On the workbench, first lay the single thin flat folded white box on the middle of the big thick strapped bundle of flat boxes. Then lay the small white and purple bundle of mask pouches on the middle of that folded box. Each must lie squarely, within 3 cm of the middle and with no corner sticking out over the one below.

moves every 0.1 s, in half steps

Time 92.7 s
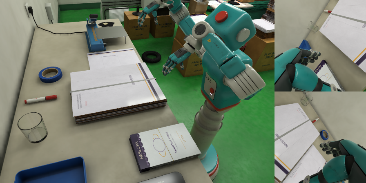C542 R515581455500600500404500471064t510492581i514569582m503570583r492570580l481569568e557581491 L537599394500600500596500529063t510508581i514431582m503430583r492430580l481431568e583582357

R502500498 L502500498
Rt504502501i500502499m500501500
Rt519514502i502511495m500507499r500503499
R504498499t535536494i506520488m500519494r498512496l497503498
Rt534555480i508523482m501528486r495521489l492508493
Rt520550476m501526484r494522484l490510491
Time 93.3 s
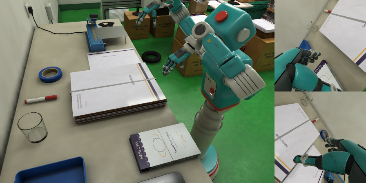C542 R515581454500600500404500471056t544521578i519587572m503587578r490582577l479571566e557581491 L537599394500600500596500529063t510508581i514431582m503430583r492430580l481431568e583582357

Rt503534481i504509489m501516487r495516485l490510490
Rt496516491l493506493
Rt496507497l495505493
Rt497504498m500501499
Lt503498501i500498499m500499500
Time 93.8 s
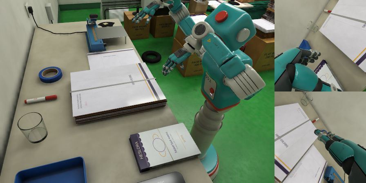C542 R515581454500600500404500471033t546556559i523595564m504603565r485597562l468581555e557581491 L537599394500600500596500529063t510508581i514431582m503430583r492430580l481431568e583582357

Lt519486502i503489495m500493499r500497499
Lt535464494i505482489m500481494r498489496l497497498
Lt534446480i507479484m501473488r496482491l492494495
Lt521450476i506483484m501475485r494479487l490490491
Lt504466481m501485488r495484486l490490490
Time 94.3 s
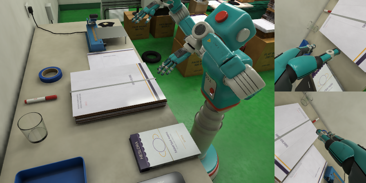C542 R515581454500600500404500471032t545558558i523595564m504604564r485597562l467582554e557581491 L537599394500600500596500529043t550460568i520410570m503404573r488413572l475427565e583582357

Lt497483489m501493492r497490489l493493492
Lt495492496i501496495m500497496l495496494
Ri500501499m500499501r500499502l500499501 Lt497496498i501498497m500498498r499500500l498499498
R496508507500502500500i499494506m500492509r501492508l502494507 L503506488500498502500i500505505m500506506r500505506l500504504
R488522520500504502500i500499501m500498503r500497504l500499502 L500518471500496502500
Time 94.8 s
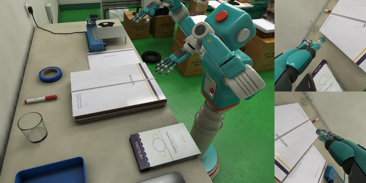C542 R515582455500600500404500472031t545558558i522594564m504602567r485596564l468580556e557582491 L537599393500600500596500529030t546443557i522405564m504398567r485405564l468422559e583582356

R475542538499508504500t499501499i499496504m500493507r501494506l501496505 L495536446500494502500i499503504r501505505
R464560552499510504500t497502499i498489508m500488510r502487510l502493506 L492550425499492504500i499502502r501503503l500499499
R456570560499512504500t497502499i498487510m500486511r502485511l503491508 L490558412499490506500l500499499
R455572564501512504500t497503499i498486509m500485510r502485509 L491560410497490505500i500502501r500501501
R458572562501512504500t503499501i501506496m500506495r499507495l499503497 L492564414497490505500
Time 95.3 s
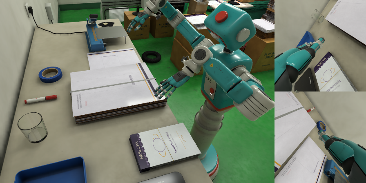C542 R504597469497600500402497481013t542560556i520580576m504586580r487579578l471571565e557593500 L534613373497600499593504536025t546442557i521411569m504404573r486410570l469425562e590593345

R458572561499512504500 L493566421499492506500
R460574555499512504500 L492570431499492504500
R465576550501512504500 L492574443497492503500
R470580543501510504500 L492578453497494503500e515530489
R474580535499508504500 L494580462499494504500
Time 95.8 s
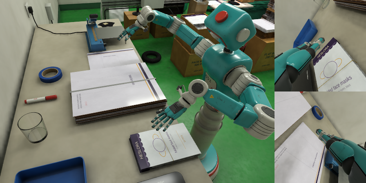C542 R494618483494600500401494491025t545558557i522589570m504596573r486590570l469576561e559603506 L532632356493600497590508543024t546442557i522411569m504404573r486410570l469425562e597605338

R478582528499506504500 L496572471
R483582523500506502500 L496556479
R486584519500506502500 L499532487500498502500
R486584517500506502500 L501512496
R488574516 L502502500
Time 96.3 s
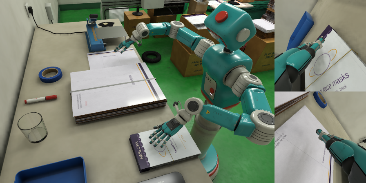C542 R488641489492600500400492497025t545558557i522589570m504596573r486590570l469576561e560610508 L530645351492600496589509545024t546442557i522411569m504404573r486410570l469425562e599609337

R494556511500502502500
R497532505500502502500
hold
hold
hold
hold
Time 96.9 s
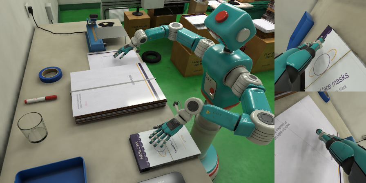C542 R486649491491600500400491498025t545558557i522589570m504596573r486590570l469576561e559612507 L530645351492600496589509545024t546442557i522411569m504404573r486410570l469425562e599609337

L502498498
R504496499 L504498499
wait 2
L502498500
R502498498
R505502497 L502502498
R507518495 L502520498
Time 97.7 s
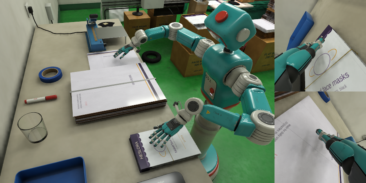C542 R487649490491600500400491498025t545558557i522589570m504596573r486590570l469576561e559612507 L531645351492600496589509545024t546442557i522411569m504404573r486410570l469425562e599610337

R509534496 L503534497
R507536497 L502536498
R504526499 L502528500
R504514499 L502516500
Rm500498502
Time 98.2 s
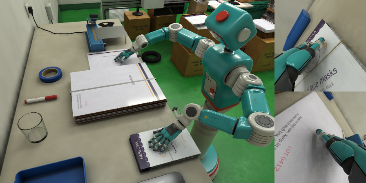C542 R488656490490600500400490498027t545558557i522590569m504598570r486591569l469576561e559613507 L531652351491599496589510545026t546442557i522410568m504401570r486409569l469425562e599612337

R504504499i500499500m500497503 L504504499m500504503
R508502500m500496504 L510504500i500501501m500504504
R516502503i500498501m500495505r500498501 L516504503i500501502m500505505r500502502
R523502505m500494505r500497502 L525502507m499506506
R536502506i500498502m500493506 L537502510m499508507r500503503
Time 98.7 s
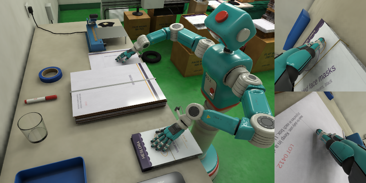C542 R491656491490599500401490498027t545558557i522590568m504599570r486591569l469576561e562614509 L534652352491599496589510545027t546442557i522409568m504401570r486408568l469425562e601612337

R543502507m500492507 L543502511i499503503m499509507r500504503
R551502511i500498502m500491507r500497503 L539502510m499509507r500504503
R551502511m500491507 L529500508i500503502m499509508r500503503
R541502509i499497502m500490508r500497503 L518486504r500503503
R529500506r500497502 L513466499503498497500m500509507
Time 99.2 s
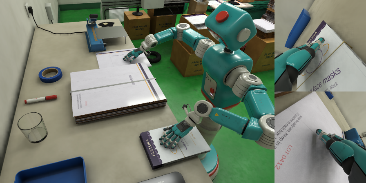C542 R501656493490599500401490498025t545558557i522589569m504597571r486590570l469576561e572615514 L541650354491600496589510545022t546442557i522413571m503407576r486412572l469425562e607613336

R518492504m500490508 L521438490507494497500i500500499m500507505r499500500
R510480502 L534420485511490498500i500498499m500498498r500498498
R509462508498502498500i500501500 L536428483511488498500m500494496
R509444514497504497500m500497502r500502499 L530448486509492498500i500499499m500494495
R515434526493508496500i500502499m500505496e510504500 L518472492504496499500
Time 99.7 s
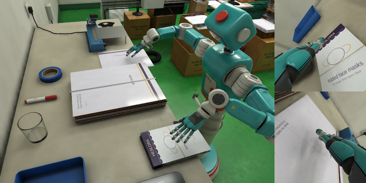C542 R504647495492600498400492500021t545558557i521588570m504588579r486589571l469576561e575615515 L548634350493600503585505552024t546442557i522411570m503406574r486410570l469425562e614610335

R519436533491512496500m500507495r500502499e510508502 Le502494500
R516450528491510496500
R512466519495506497500
R506484510m500501499
R503494503
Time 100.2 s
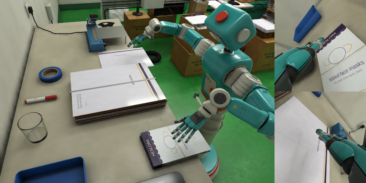C542 R507637501494600493400495507024t545558557i521589570m504595573r486590570l469576561e577616516 L548633350493600503585505552023t546442557i521413572m503405573r486410570l469425562e614609335

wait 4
R502500500
hold
R502500500
hold
hold
hold
Rt503492505i499497503m500499501
Rt501472517i496491507m499492505r501496503l501499501
Rt485451525i494484511m499483509r503490506l505498503
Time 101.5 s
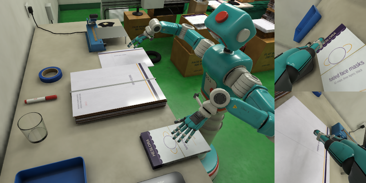C542 R507637501494600493400495507030t548550563i520586572m504593575r486589571l469576561e577616516 L548633350493600503585505552023t546442557i521413572m503405573r486410570l469425562e614609335

Rt466447520i494484510m499480508r505485508l508496505
Rt465457509i496488506m499482504r505484507l509496505
Rl508495504
Rt490488498m500495500
Rt495495498l503498502
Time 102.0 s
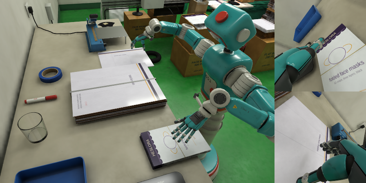C542 R507637501494600493400495507064t513494582i514570582m503570582r492571580l480570567e577616516 L548633350493600503585505552023t546442557i521413572m503405573r486410570l469425562e614609335

Rt497498499
Lt503507505i499501501m500501502
Lt501528517i496507505m500508505r501503503l501500500
Lt485549525i494514509m499515508r503510507l504501502
Lt466554520i494515508m499522507r505513508l508505505
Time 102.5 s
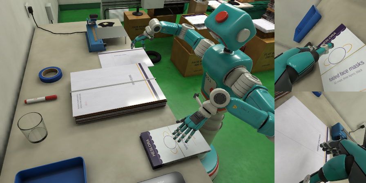C542 R507637501494600493400495507064t510492581i514570582m503570582r492570580l482568568e577616516 L548633350493600503585505552038t547465572i518420577m503412578r487413573l471426563e614609335

Lt465543509i496510505m499516505r505516507l508504504
Lm500511502l508504503
Lr501507502l505503502
Lt495504499
R502498500498504500500 L504498499502498500500
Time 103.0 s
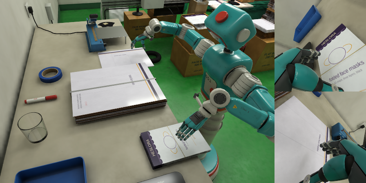C542 R507637501494600493400495507064t510492581i514570582m503570582r492570580l482568568e577616516 L548633350493600503585505552063t512507582i514430582m503430583r492430580l481431567e614609335

R505498507491512496500 L510498494510488500500
R509496516483520492500 L517496487521478498500
R514494528472534488500 L529496482533466497500
R519494537465544484500 L537494479542456497500
R520496539461548483500 L540494478546452498500
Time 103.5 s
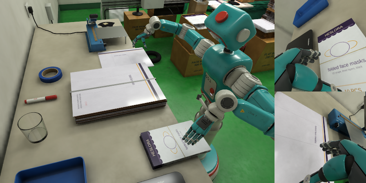C542 R509637506499597475405507530064t510492581i514570582m503570582r492570580l482568568e578616516 L553632347491597524570489571063t510508581i514430582m503430583r491430580l481431568e619610336

R520496539461548483500 L540496476547452498500
R519496537461548483500 L540498476548452496500
R519496537461548483500t500509501i500493501m500492500r500492500l500494503 L542500478546452496500t500493501i500506501m500507500r500508500l500505503
R521500537461548483500t500514501i500485501m500487500r500488500l500490504 L542504478546452496500t500488501i500512501m500512500r500513500l501509504
R523502538461550483500m500487500r500488500l500490504 L542508478546450498500i500512500m500512500
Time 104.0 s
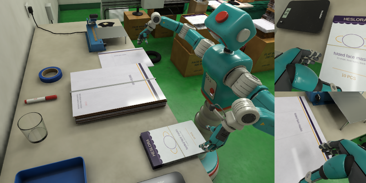C542 R514636516495581442430538560056t510498582i514563583m503563582r492564580l482563571e579616516 L563632342475579556534453582055t510502582i514436583m503436583r491437580l481435570e629614338

R523506538461550483500i500489499m500488500r500488500l500488502 L542510478546450498500t500492501i500504500m500501500r500503500l500504502
R521508537461548483500t500511499i500498500m500498500r500494500l500496500 L542512478546452496500t501474495i500513499m500505499r500502500l500503501
R521510537461548483500t500506498i500495500m500494500r500493500l500496499 L542514478546452496500t500492500i500505500m500503500
R521512535461548483500l499500499 L539518482546452498500t502474492i500516497m500511498
R523512536461548481500e493504496 L532526486546452498500t499514501i500494500m500500501e529518518
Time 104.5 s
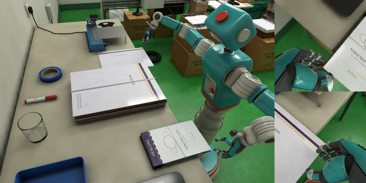C542 R518638525475558423468570564030t510512582i514551583m503552583r492551580l482551573e580616516 L573635337448553567498421561023t510481581i514450582m503445582r492443580l482442572e639618342

R522516531461548481500l499501499e492506498 L524540491546454498500m500498500e525520518
R515526524461548483500l500500499 L515556497544454497500t499519502e523516517
R513536517461548483500 L508564502542456497500m500498500e517510514
R509546508461548483500 L503556503533466497500e514510511
R504552499463546484500 L502540502523476499500
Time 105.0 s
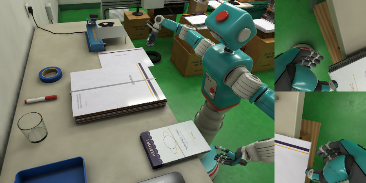C542 R521646531447535423506592538028t510512582i514550583m503550582r492550580l482551572e580618516 L576648336423530557479405522041t510495582i514443583m503443583r492443580l482442572e645622347

R503544497470538487500 L502520500513488499500
R502532498479526491500
R502516498489512496500 L502500500
hold
hold
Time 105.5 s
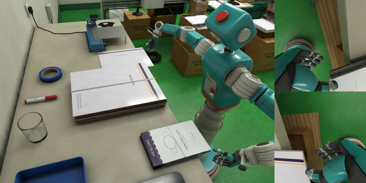C542 R521653531434527430519596520028t510512582i514550583m503550582r492550580l482551572e580620516 L576651336421527554477404515042t510495582i514443583m503443583r492443580l482442572e646623347

R500498498
R494498490497500505500
R485500483492500509500
R473502472484500515500
R467502464482500519500t500504500i500495500m500495500r500495500l500494500
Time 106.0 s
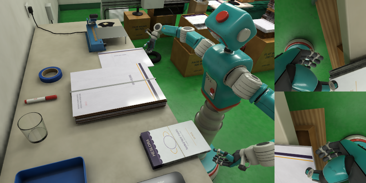C542 R516653526432516428511599512028t510512582i514550583m503550582r492550580l482551572e580620516 L576651336421527554477404515042t510495582i514443583m503443583r492443580l482442572e646623347

R474500470484500515500
R484500480490500510500t500504500i500495500r500495500
R493500492495500505500t500504500i500494500m500495500r500495500l500495500
R500498498t500504500i500495500m500495500r500495500l500495500
Rt500504500i500494500r500495500l500495500
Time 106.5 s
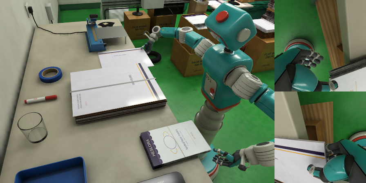C542 R513653522432507427505600505013t510518582i514541583m503542583r492542580l481542572e578621515 L576651336421528554477404515042t510495582i514443583m503443583r492443580l482442572e646623347

Rt500504500i500494500m500495500r500495500l500495500
Rt500504500i500494500m500495500r500495500l500495500
Rt500504500i500493499m500495500r500495500l501495500
R502494498502500502500t500504500m500495500r500495500l501495500
R502486498503500505500t500504500i500497499m500495500r500496500
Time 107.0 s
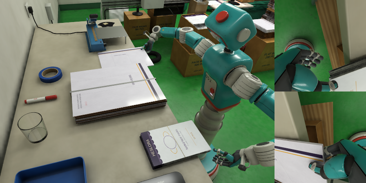C542 R513652522432507427504600506003t510522582i514535583m503535583r492535581l482535572e579621516 L576651336421528554477404515042t510495582i514443583m503443583r492443580l482442572e646623347

R500470498504498511500t500506498i500496498m500499499r500494500l500496500
R498452498507498516500t501515494i499492497m500498498
R495434495508500518500t503522489i499488495m500497497r501495498e518508502
R490422490509500516500t503522489i499487494e512500501
R486418487507500514500t502522489i499484493m500495498r501496498l501499500e500488502
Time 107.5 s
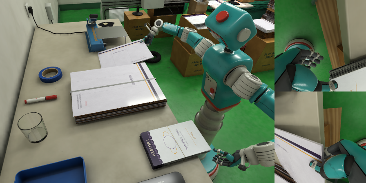C542 R511637521432503427490599513000t511525582i512535583m503534582r492530580l482531572e583621516 L576651336421527554477404515042t510495582i514443583m503443583r492443580l482442572e646622347

R486420487505500513500i500484492r500498499e494486501
R488434489504500511500i500483492r500499500e490488500
R491450492503500507500t500522489i499484492m501497498e488490499
R497474495501500504500
R500490498
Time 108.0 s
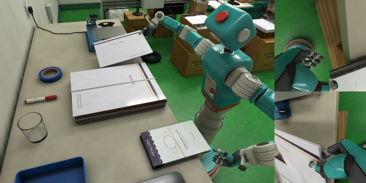C542 R508624519431500427484597516000t511524582i513534583m503533582r492531581l483531572e581619516 L576651336421528554477404515042t510495582i514443583m503443583r492443580l482442572e646623347

hold
hold
R499482484498500502500i499485493m499497499r500497498
R495468464495500503500
R496476434493500503500
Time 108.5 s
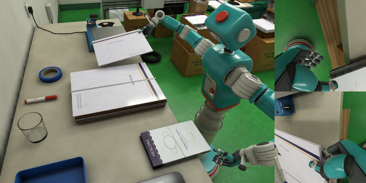C542 R507620514431498427483598514000t511524582i514534583m502533582r491530580l483531572e581619516 L576651336421528554477404515042t510495582i514443583m503443583r492443580l482442572e646623347

R498492407493502503500
R500506394493502503500
R501512390493500505500e510508500
R499514389t499522488m501498499e500504500
R499514389495500503500e490494500
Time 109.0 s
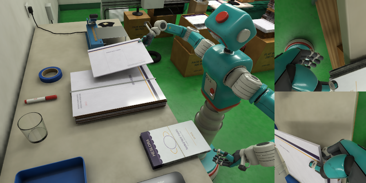C542 R507622485431493428481598509000t511524582i514534583m503533582r491530580l483531572e585621517 L576651336421528554477404515042t510495582i514443583m503443583r492443580l482442572e646623347

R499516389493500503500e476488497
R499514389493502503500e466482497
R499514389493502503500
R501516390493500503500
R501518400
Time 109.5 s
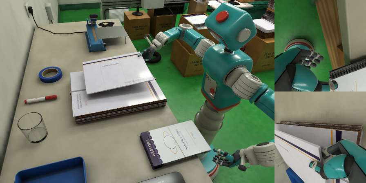C542 R506627456430488429479598504000t510524582i514534583m503533582r491531580l483531572e575616515 L576651336421527554477404515042t510495582i514443583m503443583r492443580l482442572e646623347

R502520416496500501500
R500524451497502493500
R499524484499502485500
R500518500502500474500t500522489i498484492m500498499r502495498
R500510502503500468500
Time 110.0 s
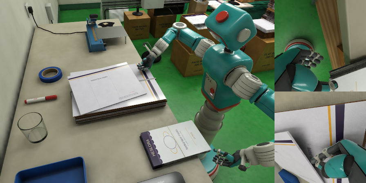C542 R506633446429498429492600504000t507533578i513526580m503536583r492527579l483531572e565612511 L576651336421527554477404515042t510495582i514443583m503443583r492443580l482442572e646623347

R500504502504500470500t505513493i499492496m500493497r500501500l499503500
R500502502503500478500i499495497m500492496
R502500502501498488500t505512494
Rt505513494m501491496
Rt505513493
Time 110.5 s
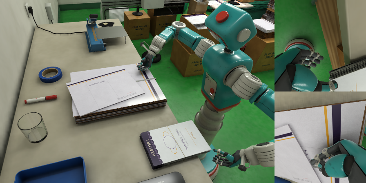C542 R506634447430509429506600506000t508533579i513526580m503536583r492529579l482533572e563611510 L576651336421527554477404515042t510495582i514443583m503443583r492443580l482442572e646623347

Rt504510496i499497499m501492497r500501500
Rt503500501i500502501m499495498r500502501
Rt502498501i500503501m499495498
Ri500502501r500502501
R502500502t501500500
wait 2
